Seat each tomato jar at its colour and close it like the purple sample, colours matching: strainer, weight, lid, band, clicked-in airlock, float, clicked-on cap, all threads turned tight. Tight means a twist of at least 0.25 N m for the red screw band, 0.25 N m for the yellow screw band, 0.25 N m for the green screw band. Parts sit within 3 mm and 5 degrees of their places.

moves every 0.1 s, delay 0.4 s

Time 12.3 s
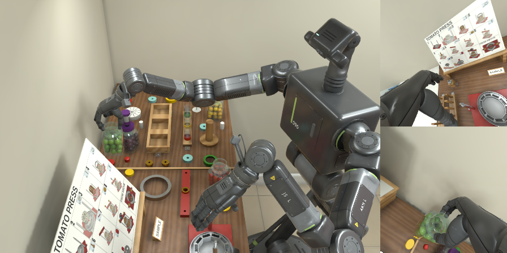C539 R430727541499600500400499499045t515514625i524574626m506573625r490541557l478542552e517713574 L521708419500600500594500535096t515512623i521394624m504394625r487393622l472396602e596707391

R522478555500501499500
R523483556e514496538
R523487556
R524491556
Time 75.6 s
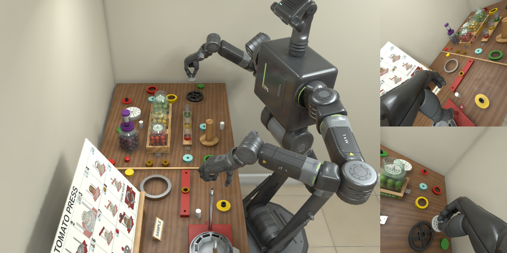C539 R504759681500600500408500540000t515539625i523554625m506553625r490541562l478540556e597749676 L527742483499600500591501458060t515491624i524415625m506415625r490460566l479461559e618696437

R469485453500492501500
R472486451500492501500e453482507
R474488448499492500500
R477490447499491500500
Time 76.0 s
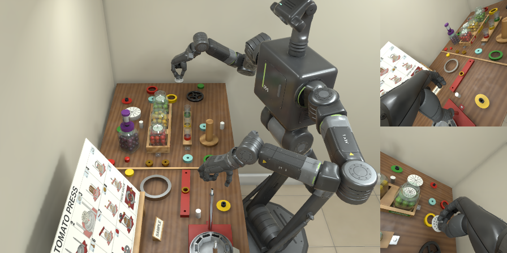C539 R489753666500600500404500529000t515539625i523554625m506553625r490541562l478540556e577746683 L527742483500600500591501458060t515491624i524415625m506415625r490460566l479461559e618696437

R480492446499491500500
R482495445499490501500
R484498443499489501500
R486502446499488500500
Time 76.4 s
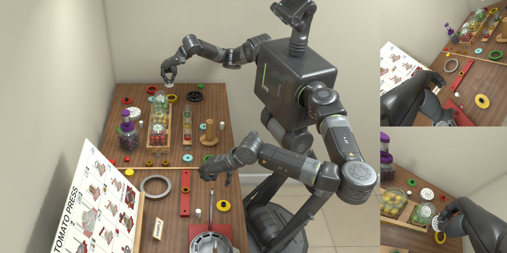C539 R478748646500600501402500519000t515539625i523554625m506553625r490541562l478540556e557739686 L527743482500600500591501458060t515491624i524415625m506415625r490460566l479461559e618696437

R488507452500486500500
R492512464500487500500
R496515479499489501500
R499512491499493500500
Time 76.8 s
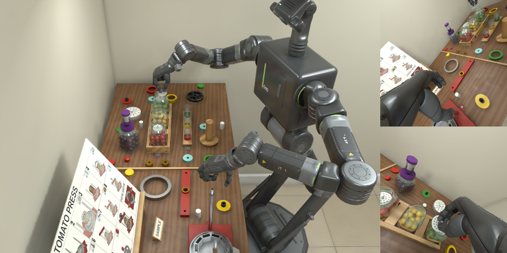C539 R471746625500600501400500506000t515539625i523554625m506553625r490541562l478540556e540735680 L527743482500600500591500458060t515491624i524415625m506415625r490460566l479461559e618696437

R500507498499496500500
hold
hold
hold
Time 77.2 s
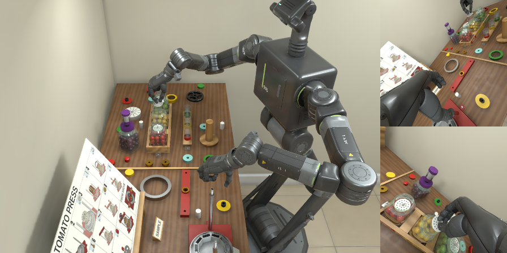C539 R468751613500600501401500490000t515539625i523554625m506553625r490541562l478540556e533738672 L527743482500600500591501458060t515491624i524415625m506415625r490460566l479461559e618696437

hold
R501499501
R502499501
hold
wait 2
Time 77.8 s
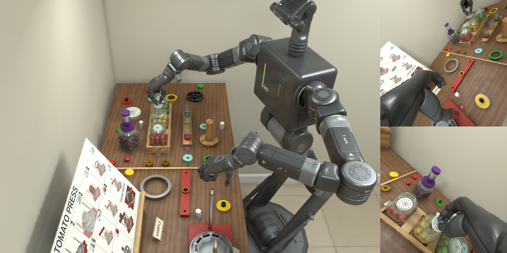C539 R468752612500600500401500488000t515539625i523554625m506553625r490541562l478540556e534739673 L527743482500600500591501458060t515491624i524415625m506415625r490460566l479461559e618696437

R501500500
R501501500
R501502500
hold
R501501500
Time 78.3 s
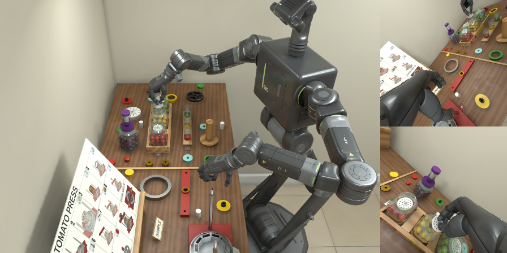C539 R469752613500600500401500488000t515539625i523554625m506553625r490541562l478540556e535739673 L527743482500600500591501458060t515491624i524415625m506415625r490460566l479461559e618696437

hold
hold
hold
R501500499
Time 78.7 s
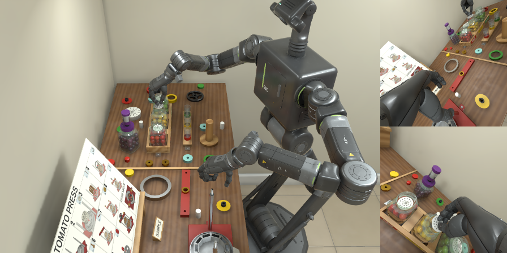C539 R469753613500600500401500488000t515539625i523554625m506553625r490541562l478540556e535739673 L527743482500600500591501458060t515491624i524415625m506415625r490460566l479461559e618696437

R501501499
R501504499
R500507500
R500510500
R500511500
R501511500
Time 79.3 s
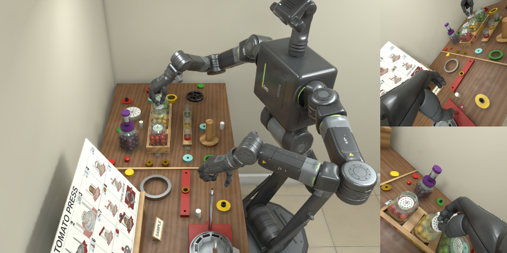C539 R469753612500600500401500488000t515539625i523554625m506553625r490541562l478540556e535740673 L527743482500600500591501458060t515491624i524415625m506415625r490460566l479461559e618696437

R501509500m500498499
R500504500t500502499i500501500m500500499r500500501l501499501
Rt500497500i500504500m500504500r500500502l500500502
Rt500495500i500506500m500507500l500500502
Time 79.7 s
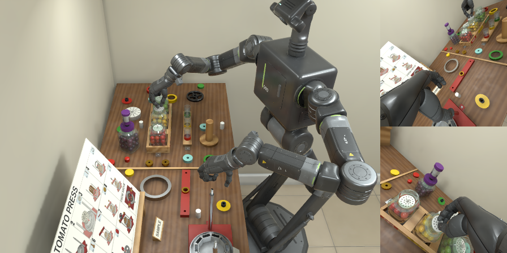C539 R469757612500600500401500488000t515539625i523554625m506553625r490541562l478540556e537741673 L527743482500600500591501458060t515491624i524415625m506415625r490460566l479461559e618696437

Rt500494500r500500502l500500502
Rr500500502
Rt500498500
Rr500499501l500499501
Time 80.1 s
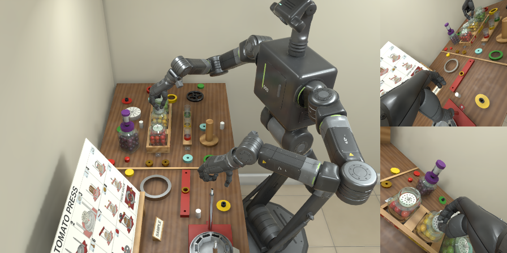C539 R469760612500600500401500488000t515539624i524555625m506554625r490541562l479540556e538741673 L527743482500600500591501458060t515491624i524415625m506415625r490460566l479461559e618696437

R501494500
R501486500l501500501
R500476503t500493500i500506500m500506500
R498470507t500488500i500511500m500511500
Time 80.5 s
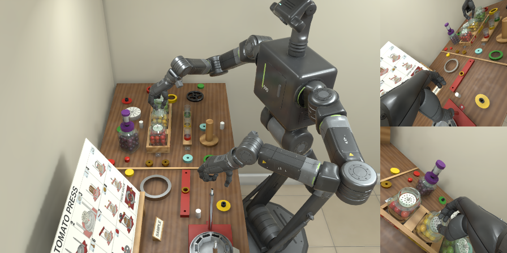C539 R469759612500600500401500488011t515534624i523560625m506560625r490541565l478540559e538741673 L527743482500600500591501458060t515491624i524415625m506415625r490460566l479461559e618696437

R496471517t500484500i500516500m500515500
R493476529500499500500t500484500i500516500m500515500
R490486542
R488496551500499500500t500495500i500505500
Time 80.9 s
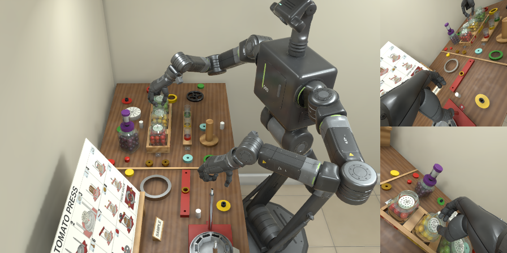C539 R469754613500600500401500488018t515530624i523563625m506564625r490540566l479539560e536740673 L527743482500600500591501458060t515491624i524415625m506415625r490460566l479461559e618696437

R488505554500499500500m500502500e526492522
R488512554
R488517552
R488522551
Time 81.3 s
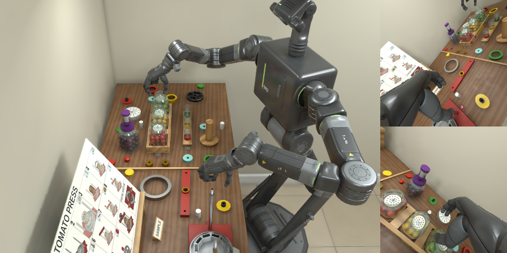C539 R467746622500600500401500487051t515514624i524580625m506580625r490540566l479539560e536734679 L527743482500600501591501458060t515491624i524415625m506415625r490460566l479461559e618696437

R489526548500499500500
R489530546
R490533543
R491537540
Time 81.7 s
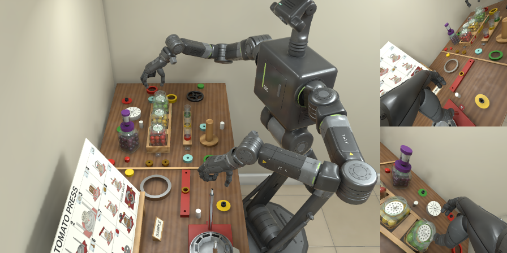C539 R462750643500600500401500486054t515512624i524581625m506581625r490540566l479539560e546732686 L527743483500600500591501458060t515491624i524415625m506415625r490460566l479461559e618696437

R492541533501499501500
R495544524
R497540514
R499532506
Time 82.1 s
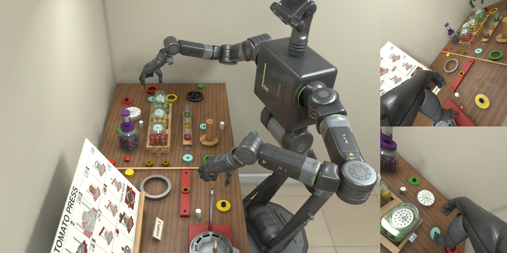C539 R457763664500600499401500485054t515512624i524581625m506581625r490540566l479539560e553734687 L527743483500600500591501458060t515491624i524415625m506415625r490460566l479461559e618696437

R499519501
R500509498
hold
hold
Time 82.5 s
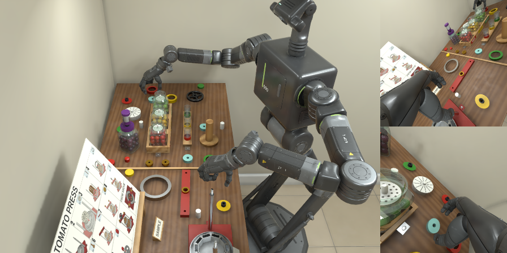C539 R455780673500600500401500484054t515512624i524581625m506581625r490540566l479539560e555738685 L527743483500600500591501458060t515491624i524415625m506415625r490460566l479461559e618696437

hold
hold
R500505499
R501510499t500503500i500497500m500497500
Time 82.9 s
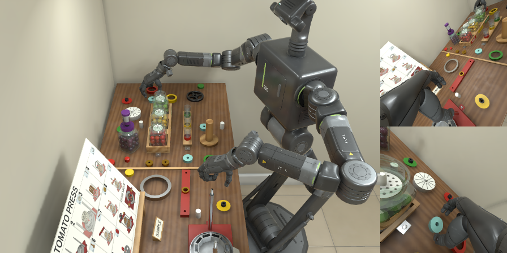C539 R455783673500600500401500484054t515512624i524581625m506581625r490540566l479539560e556740684 L527743483500600500591501458060t515491624i524415625m506415625r490460566l479461559e618696437

R501515499t500506500i500495500m500495500
R501514499i500495500m500495500
R500509499t500504500i500495500m500495500
R500504499t500504500i500495500m500495500
Rt500504500i500495500m500495500
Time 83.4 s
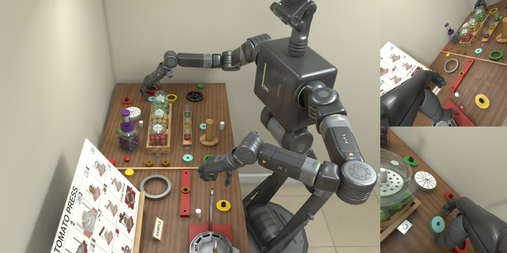C539 R455786672499600500401499484051t515514624i524580625m506580625r490540566l479539560e556741683 L527743483500600500591501458060t515491624i524415625m506415625r490460566l479461559e618696437

R500501500t500504500i500495500m500495500
Rt500500499i500499500m500499500
Rt501509498i500497499m500497498r500500499l500500499
Rt501517496i499494498m500493497r500500497l500500497
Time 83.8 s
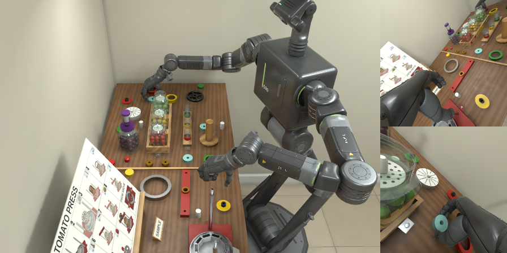C539 R455789672499600500401500484039t515519624i524573625m506574625r490540566l479539560e556742682 L527743483500600500591501458060t515491624i524415625m506415625r490460566l479461559e618696437

Rt502523495i499490498m500490497
Rr500500497l501500497
R500493500i499490498r500500497
R500483500t501520495m500489497l501501498
R500470500500498500500r500500497l500500498
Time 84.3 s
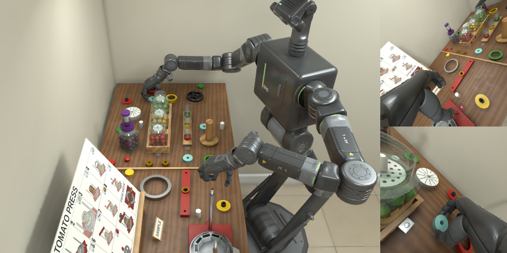C539 R455790672499600500401500484036t515521624i524571625m506572625r490540564l479539558e556742682 L527743483500600500591501458060t515491624i524415625m506415625r490460566l479461559e618696437

R501459498500495500500
R502454493500491500500r500501497l500500498
R503453485500486500500
R505456475500482499500
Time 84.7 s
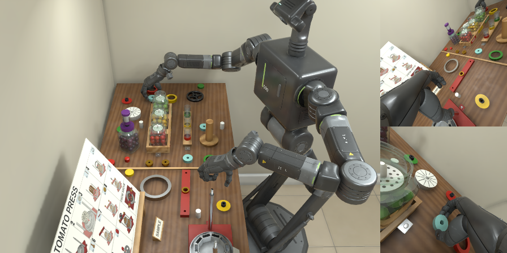C539 R455787673499600500401499484035t515522624i524571625m506572625r490540561l479540555e556741683 L527743483500600500591501458060t515491624i524415625m506415625r490460566l479461559e618696437

R508457465500480499500m499489497r500501498l500501498
R510460458500481500500
R511464453500483500500
R511468450500484500500r499502499l500501499
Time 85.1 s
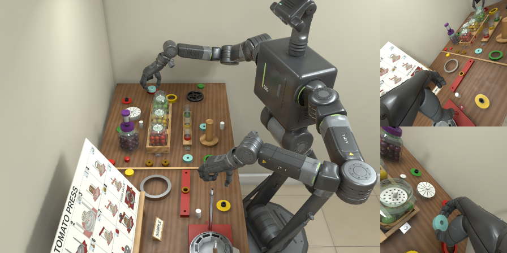C539 R455771670499600500404499473035t515522624i524571625m507572625r490541558l479540553e554735688 L527742483500600500591501458060t515491624i524415625m506415625r490460566l479461559e618696437

R512472448500484500500
R513476446499483500500
R513481445499482499500
R512488445499482499500
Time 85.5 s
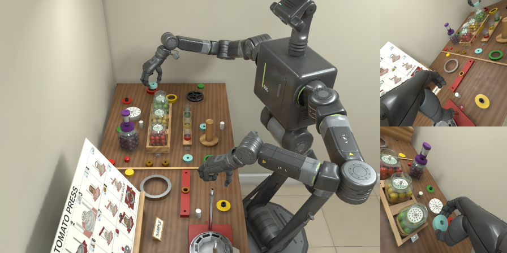C539 R459754653500600501415500447035t515522624i524571625m506572625r490541556l478541551e550729690 L527743483500600500591500458060t515491624i524415625m506415625r490460566l479461559e618696437

R512495446499481500500
R511504452499480500500
R509512462499479500500
R505518475500482500500
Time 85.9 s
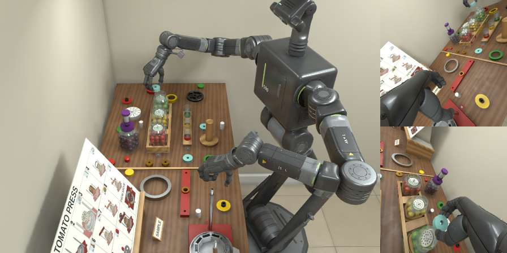C539 R464746632500600501429501429035t515522624i524571625m506572625r489543555l478542550e543724689 L527743483500600500591500458060t515491624i524415625m506415625r490460566l479461559e618696437

R504520486500485500500
R502516495500491500500
R501508499499496500500
R500502500
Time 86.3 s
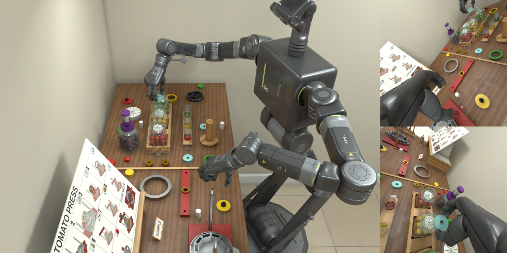C539 R468747616500600500448500415035t515522624i524571625m506572625r489543555l478542550e535727682 L527743482500600500591500458060t515491624i524415625m506415625r490460566l479461559e618696437

hold
hold
R501502500
R501504500
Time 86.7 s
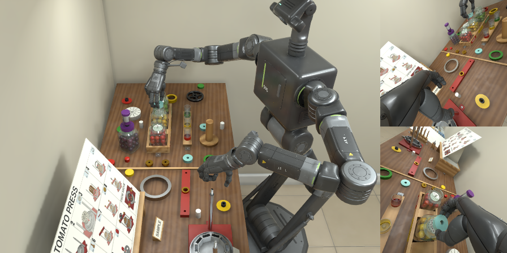C539 R469754612500600500461500408035t515522624i524571625m506572625r489543555l478542550e533730679 L527743482500600500591501458060t515491624i524415625m506415625r490460566l479461559e618696437

R501507500
R500507500
R501506500
R500503500t501515497i499492498m500492497
Rt500505499i500497499m500497499
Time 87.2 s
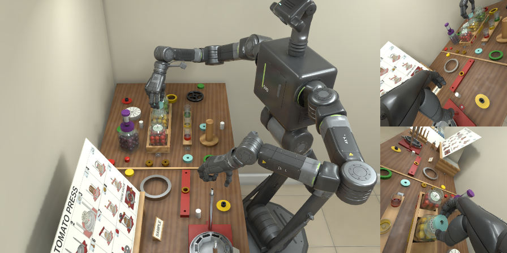C539 R469755612500600500461500408035t515522624i524571625m506572625r489543555l478542550e534731679 L527743482500600500591501458060t515491624i524415625m506415625r490460566l479461559e618696437

R500498500t500499500i500501500m500501500
R501498500t500499500i500502500
Rt500499500i500502500m500502500
Rt500498500i500502500m500502500
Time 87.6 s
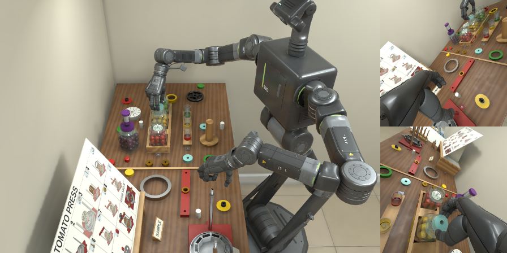C539 R469758612500600500461500408035t515522624i524571625m506572625r489543555l478542550e535731679 L527743482500600500591501458060t515491624i524415625m506415625r490460566l479461559e618696437

Rt500495500i500506500m500506500r500499501l500499501
Rm500505500r500499502l501497503
Rr500498506l500499504
Rr500499504l501499503
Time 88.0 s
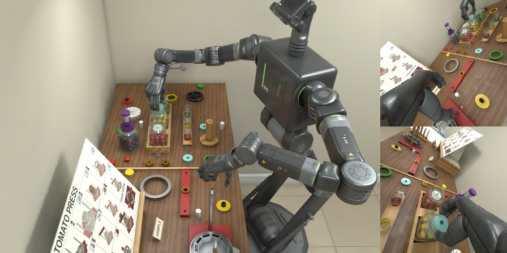C539 R469757612500600500461500408039t515519624i524573625m506574625r489543555l478542550e535731679 L527743482500600500591501458060t515491624i524415625m506415625r490460566l479461559e618696437

R500495500500499500500r501498504l501500505
R500487500500498500500r501498503l501499504e496499498
R502481500500494500500t500498500i500502500m500502500r500499503l501500504
R506479500500488500500l500500502
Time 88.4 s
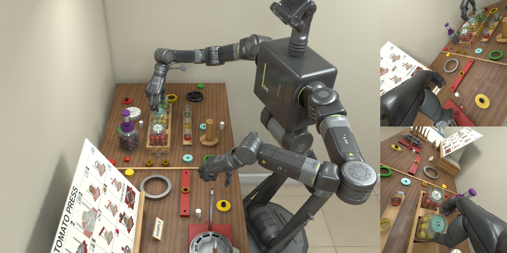C539 R469757612500600500461500408049t515515624i524578625m506579625r490542557l478540552e535731679 L527743482500600500591501458060t515491624i524415625m506415625r490460566l479461559e618696437

R511483501500482500500r500500502
R516487501500480500500r500500502
R521492501500480500500
R527496502500480500500r500501501
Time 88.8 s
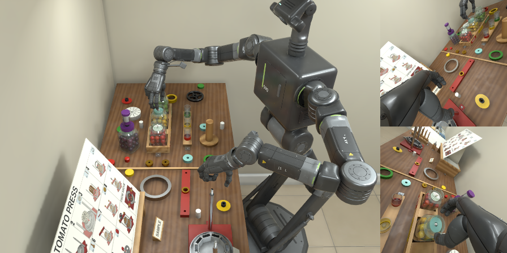C539 R469755612500600500462500407050t515514624i524579625m506580625r491539563l479539558e533731679 L527743482500600500591501458060t515491624i524415625m506415625r490460566l479461559e618696437

R532502502500480500500
R536507502500480500500
R538512502500480499500
R541516503500480499500
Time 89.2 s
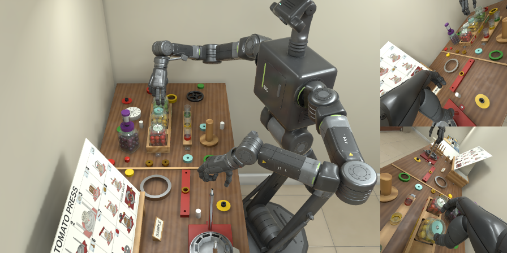C539 R474748612500600500488500401054t515513624i524581625m506581625r490539566l478539559e531728679 L527743482500600500591501458060t515491624i524415625m506415625r490460566l479461559e618696437

R542521503500480499500
R542524503500480500500
R540527502500480500500
R539529502500480500500
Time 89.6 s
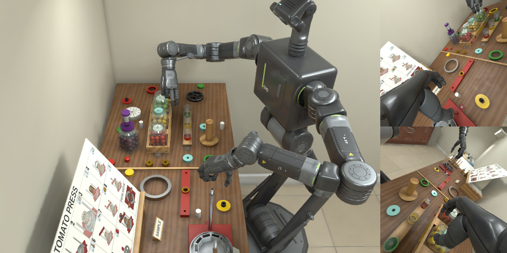C539 R487751613499600500515500401054t515512624i524581625m506581625r490540566l478539559e536728683 L527743482500600500591501458060t515491624i524415625m506415625r490460566l479461559e618696437

R535531502500480499500
R532532502500480499500
R527532502500480500500
R522531501500480500500
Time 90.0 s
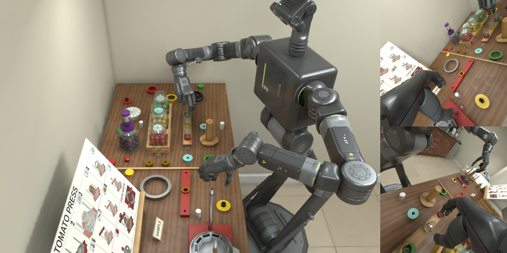C539 R502758614499600500538500408054t515512624i524581625m506581625r490540566l478539559e544729687 L527743482500600500591501458060t515491624i524415625m506415625r490460566l479461559e618696437

R515528501501481500500
R509524500501482500500
R505517500500486500500
R502509500500492500500
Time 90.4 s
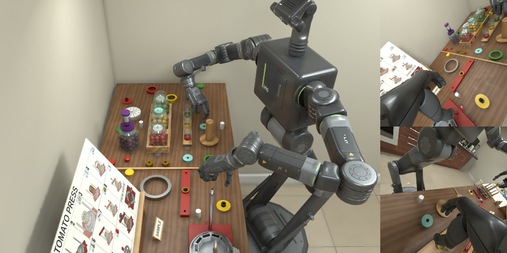C539 R515771615500600499562500421054t515512624i524581625m506581625r490540566l478539559e549732688 L527743482500600500591501458060t515491624i524415625m506415625r490460566l479461559e618696437

R500503500
hold
hold
hold
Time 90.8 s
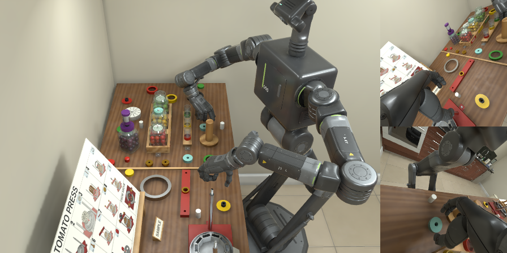C539 R521782615500600500581500441054t515512624i524581625m506581625r490540566l478539559e548735684 L527743482500600500591501458060t515491624i524415625m506415625r490460566l479461559e618696437

R500505501
R500511501t500503500i500497500m500497500
R501515501t500505500i500495500m500495500
R500514500t500505500m500495500
R500510499t500504500i500495500m500495500
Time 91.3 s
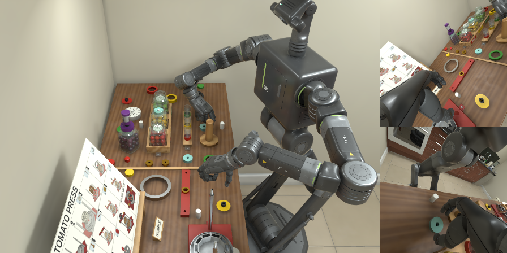C539 R521783615500600500582500443054t515512624i524581625m506581625r490540566l478539559e548736684 L527743482500600500591501458060t515491624i524415625m506415625r490460566l479461559e618696437

Rt500504500i500495500m500495500
R500501500t500504500i500495500m500495500
Rt500504500i500496500m500495500
Rt500499500i499500500m501500500
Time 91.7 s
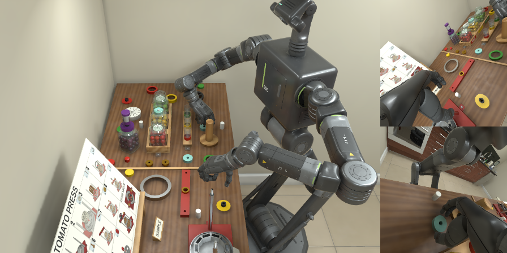C539 R521788616500600500582500443045t515516624i524577625m506577625r490540566l478539559e549737683 L527743482500600500591501458060t515491624i524415625m506415625r490460566l479461559e618696437

Rt501508499i499497500m500497499r500500499
Rt501517497i499494499m500493498r500500497l501500497
R500500500t502522495i499490498m500490497
Rr500500497
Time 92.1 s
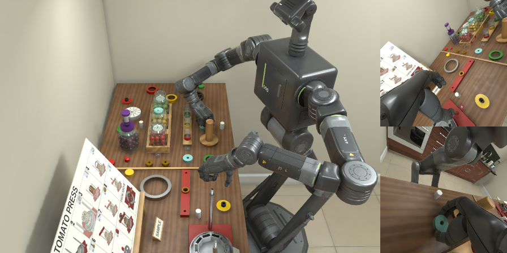C539 R521790615500600500582500443038t515519624i524571625m506572626r490540566l478539559e549738683 L527743482500600500591501458060t515491624i524415625m506415625r490460566l479461559e618696437

Rt501521494i499488497m500488496r500500497l501500498
R500500500t501521495r500500497l500500498
R500501500r500500497l500500498
Rt502521495r500500497l500500498
hold
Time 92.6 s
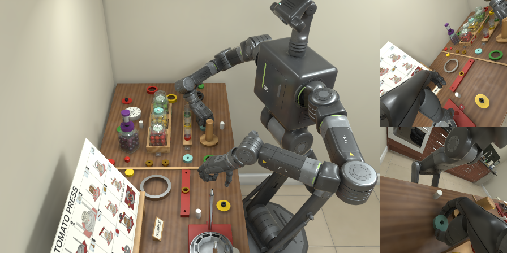C539 R521790616500600500582500443035t515522624i524571625m507572625r490540563l479539557e549738683 L527743482500600500591501458060t515491624i524415625m506415625r490460566l479461559e618696437

Ri498490498m499488497r500501498l500501498
hold
hold
R500491500r499501499l500501499
R499480499500502500500e498497502
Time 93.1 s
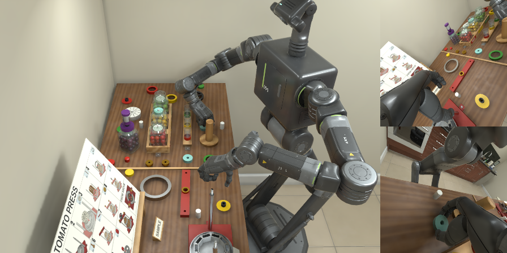C539 R521790615500600500582500443035t515521624i524570625m507572625r491540559l479539554e549738683 L527743482500600500591501458060t515491624i524415625m506415625r490460566l479461559e618696437

R492464496500507500500
R485455492500512500500r500501499l500501499
R476451486500513500500
R470452481500513500500
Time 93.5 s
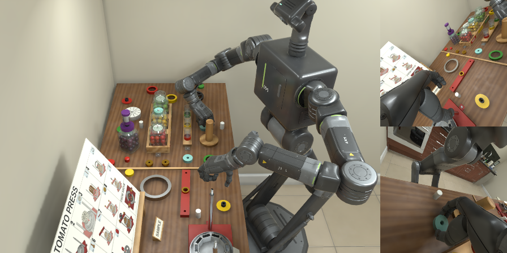C539 R521790615500600500582500443035t515521624i524570625m506571625r491541557l479540552e549738683 L527743482500600500591501458060t515491624i524415625m506415625r490460566l479461559e618696437

R464456478500512500500
R461460476500512500500e462492479
R458464475500511500500e461490475
R456467474499511500500e462490472
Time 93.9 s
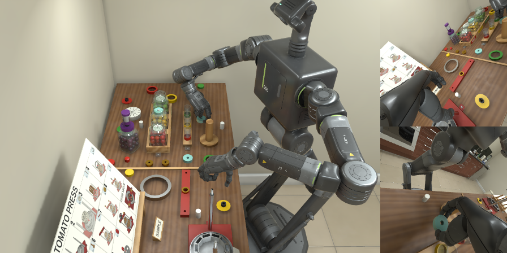C539 R516773613500600500574500433035t515521624i524571625m506571626r490542556l478542551e545735683 L527742482500600500591501458060t515491624i524415625m506415625r490460566l479461559e618696437

R454471472499511500500e463488471
R453475471500512500500e464487469
R452481471500513501500e469489467
R453489471500514501500
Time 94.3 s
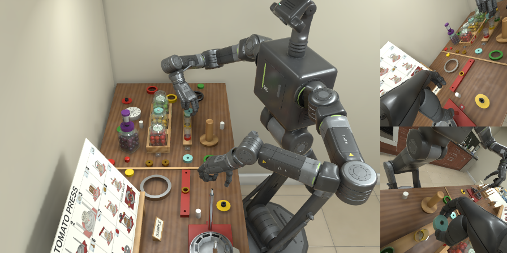C539 R504759605500600500564500423035t515521624i524571625m506571626r490542556l478542551e530733675 L527743482500600500591501458060t515491624i524415625m506415625r490460566l479461559e618696437

R458501475500515501500
R468512481500515501500
R482518490500512501500
R492518496499509501500
